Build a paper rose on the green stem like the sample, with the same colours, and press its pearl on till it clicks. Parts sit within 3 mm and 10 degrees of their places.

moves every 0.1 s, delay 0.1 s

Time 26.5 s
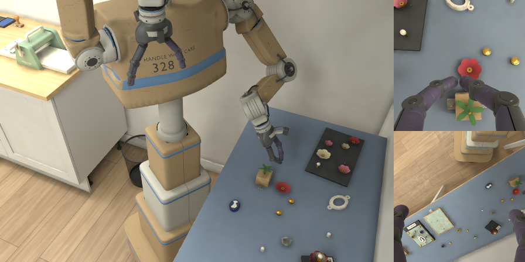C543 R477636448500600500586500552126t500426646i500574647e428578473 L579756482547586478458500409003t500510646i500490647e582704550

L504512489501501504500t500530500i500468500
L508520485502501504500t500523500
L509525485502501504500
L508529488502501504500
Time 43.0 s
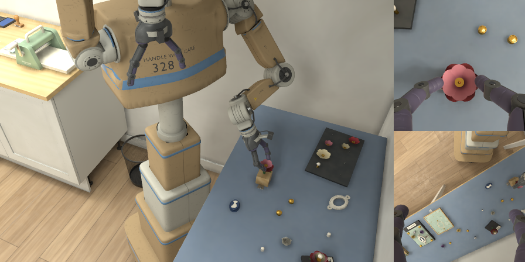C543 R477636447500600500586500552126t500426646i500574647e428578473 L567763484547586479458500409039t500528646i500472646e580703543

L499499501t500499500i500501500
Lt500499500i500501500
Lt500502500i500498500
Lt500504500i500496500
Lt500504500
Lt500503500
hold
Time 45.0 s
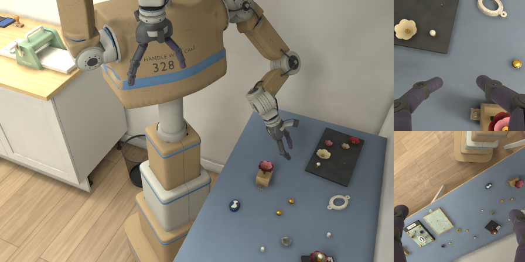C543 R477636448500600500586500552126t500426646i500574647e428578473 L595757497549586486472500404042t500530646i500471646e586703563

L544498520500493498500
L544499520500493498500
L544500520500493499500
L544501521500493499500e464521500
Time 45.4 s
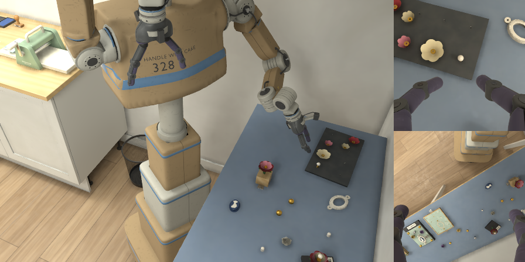C543 R477636448500600500586500552126t500426646i500574647e428578473 L615757506550586491483500401042t500530646i500471646e576710570

L545502522500492499500e468517492
L544504521500492499500
L543506520500493499500
L543508520500493499500
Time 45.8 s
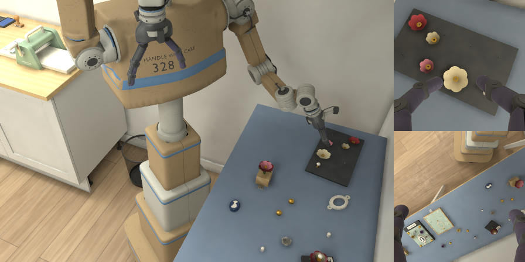C543 R477636448500600500586500552126t500426646i500574647e428578473 L633758514551586496493500400042t500530646i500471646e566715566

L541510518500493499500
L538513517500494499500
L530517513500495499500
L522519509500496499500
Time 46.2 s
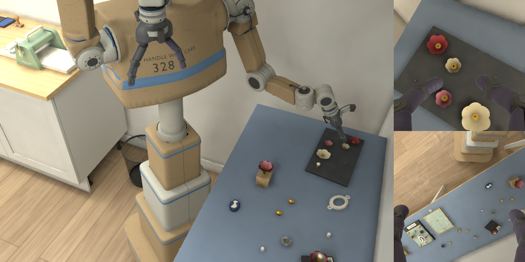C543 R477636448500600500586500552126t500426646i500574647e428578473 L652764524551586502503501400042t500530646i500471646e566715556

L511518503
L504516500499500499500
L500508498
hold
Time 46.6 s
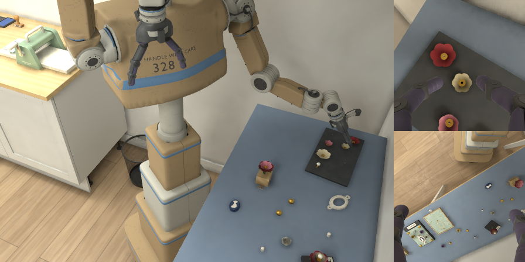C543 R477636448500600500586500552126t500426646i500574647e428578473 L659773527551586504507501400042t500530646i500471646e569713551

hold
hold
hold
hold
L498505500
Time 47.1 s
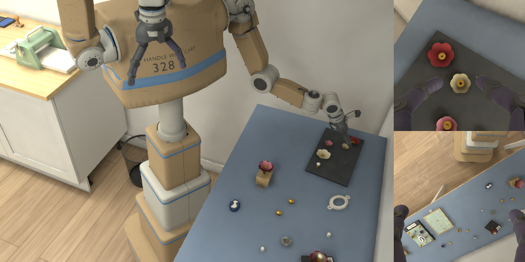C543 R477636448500600500586500552126t500426646i500574647e428578473 L659773526551586504507500400042t500530646i500471646e568713551

L498512500
L498513500
L498511500e504497499
L498508500e504498500
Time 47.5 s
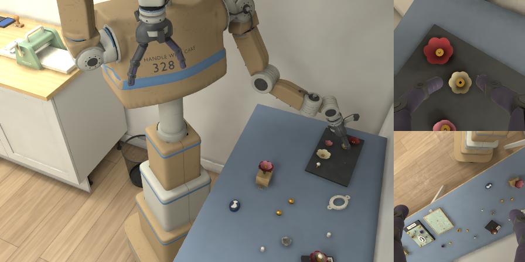C543 R477636448500600500586500552126t500426646i500574647e428578473 L659778526551586504507500400042t500530646i500471646e569712550

L499505500
hold
hold
L498498501
hold
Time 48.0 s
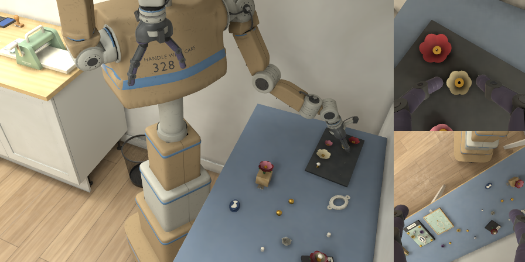C543 R477636448500600500586500552126t500426646i500574647e428578473 L659781526552586504507500400042t500530646i500471646e569712550

hold
hold
Lt500495500i500505500
hold
Lt500495500
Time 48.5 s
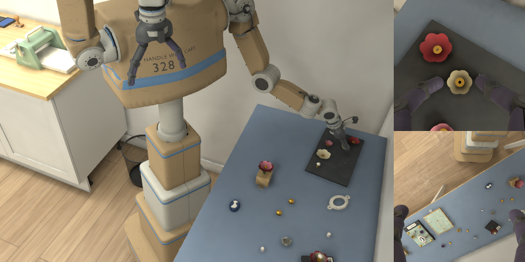C543 R477636448500600500586500552126t500426646i500574647e428578473 L659781526551586504507500400036t500526646i500474646e569712550

Lt500495500i500505500
Lt500495500i500505500
Lt500497500i500501500
Lt500498499i500502499
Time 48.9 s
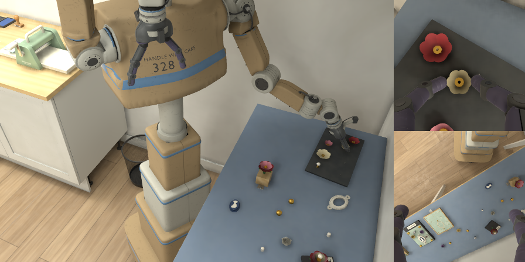C543 R477636448500600500586500552126t500426646i500574647e428578473 L659781526552586504507500400030t500523647i500476647e569712550

Lt500499499
Li500503499
L499496500
L499493500
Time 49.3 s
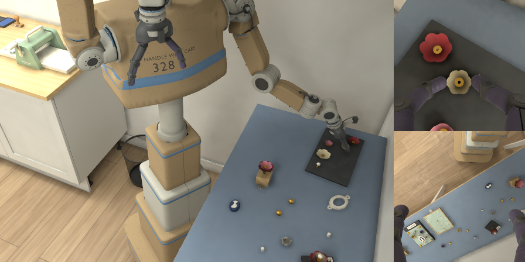C543 R477636448500600500586500552126t500426646i500574647e428578473 L659781526551586504507500400030t500523646i500476646e569712550

L498489500
L497483500
L496473500
L489467497500501500500
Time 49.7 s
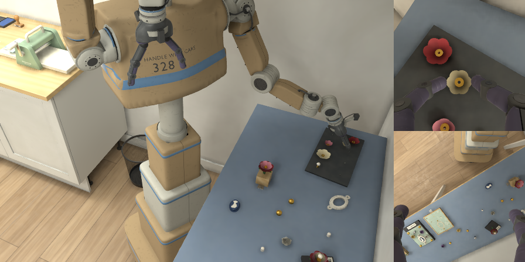C543 R477636448500600500586500552126t500426646i500574647e428578473 L658774526552586503507500400030t500523646i500476646e568713552

L478464491500503500500
L467468486500505500500
L460475483500506500500e496505522
L456482481501506500500
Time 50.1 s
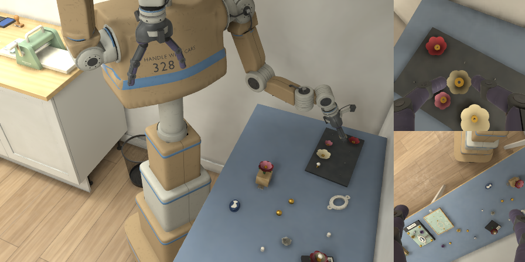C543 R477636448500600500586500552126t500426646i500574647e428578473 L646760520552585500500500400030t500523646i500476646e564716559

L454487480501507500500
L453490479500507501500
L453493479500507501500
L453495479500507501500
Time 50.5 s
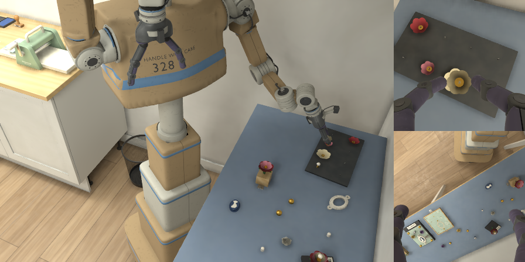C543 R477636448500600500586500552126t500426646i500574647e428578473 L629757512552585495491500400030t500523646i500476646e569714567

L452496480500507501500e533479504
L453497481500507501500e529480497
L453497481500507501500e522483487
L452497481500507501500
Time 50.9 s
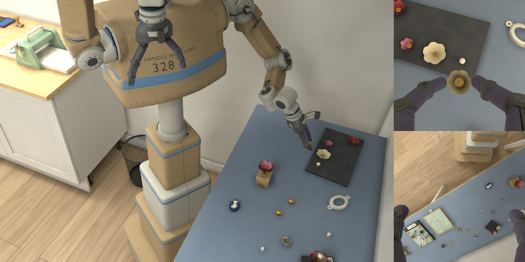C543 R477636448500600500586500552126t500426646i500574647e428578473 L609756503551585490480500402030t500523646i500476646e583705569

L452497480500507501500
L452498479500507500500
L452498479500507500500
L453498480500507501500
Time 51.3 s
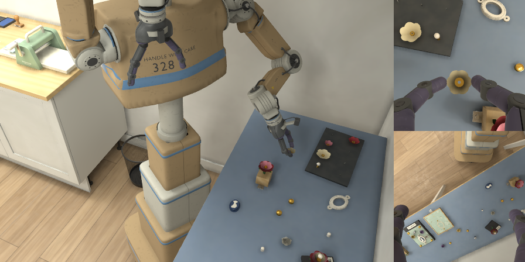C543 R477636448500600500586500552126t500426646i500574647e428578473 L589756494550585485470501404030t500523646i500476646e589700559

L456498481500507501500
L461499484499506501500
L469500487499505501500
L479503491500503500500
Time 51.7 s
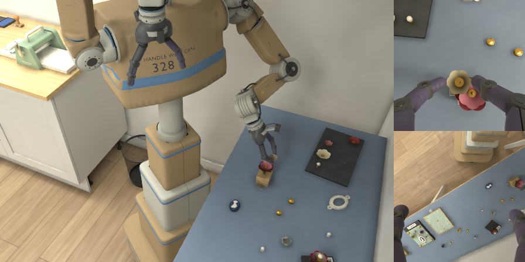C543 R477636447500600500586500552126t500426646i500574647e428578473 L571756486548585480462500408030t500523646i500476646e585700546

L488506496500502500500
L494506499
L498502501
hold
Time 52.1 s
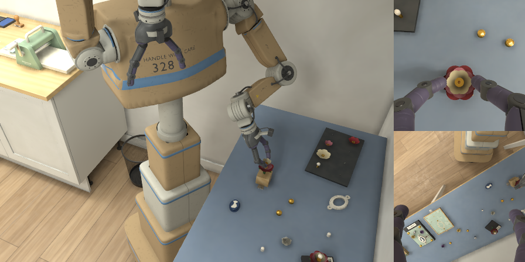C543 R477636447500600500586500552126t500426646i500574647e428578473 L567759484547585479459500409030t500523646i500476646e581702543

hold
hold
L499500501
L499501500
L499502500
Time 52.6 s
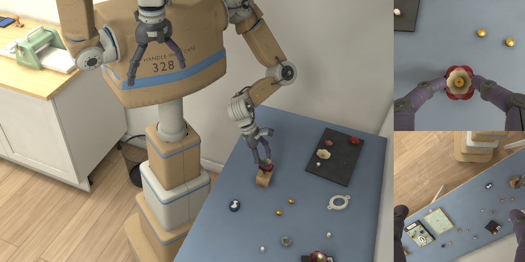C543 R477636447500600500586500552126t500426646i500574647e428578473 L567759484547586479459500409030t500523646i500476646e581702544

L499502501
L499502501
L499502501
L499501501
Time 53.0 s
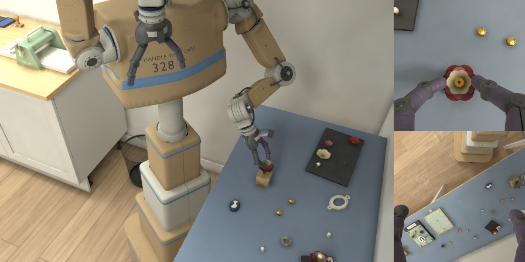C543 R477636447500600500586500552126t500426646i500574647e428578473 L567761484547586479459500409030t500523646i500476646e580703544

hold
hold
Li500502500
Lt500499500i500501500
Lt500501500i500499500
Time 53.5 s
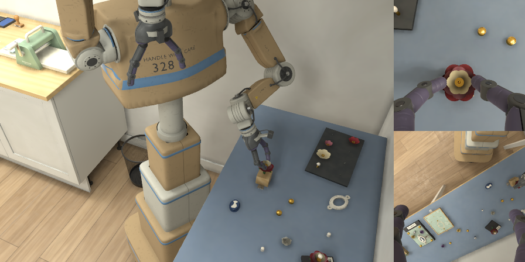C543 R477636447500600500586500552126t500426646i500574647e428578473 L567761484547586479459500409030t500523646i500476647e580703544

Lt500504500i500497500
Lt500505500i500495500
Lt500505500i500496500
hold
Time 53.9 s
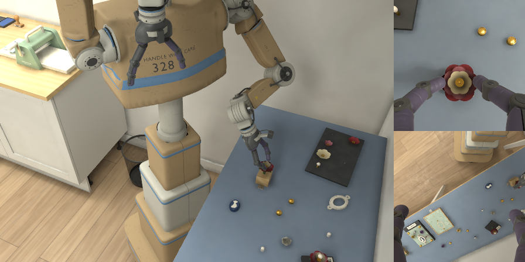C543 R477636447500600500586500552126t500426646i500574647e428578473 L567761484547586479459500409036t500527646i500474647e580703544

hold
hold
hold
L499492501t500495500i500505500
L502487502500501499500
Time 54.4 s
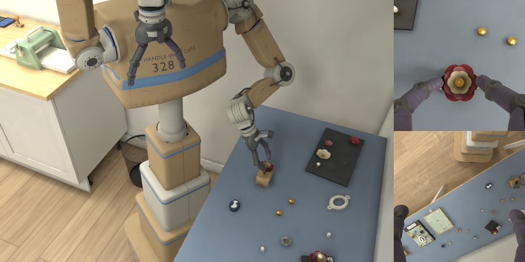C543 R477636447500600500586500552126t500426646i500574647e428578473 L567760484547586479459500409040t500529646i500472647e581703544

L509489504499505498500t500495500i500505500
L518494507498509497500t500495500i500505500
L526497510497512495500t500498499i500503499
L532499512496514494500t500497500i500503500
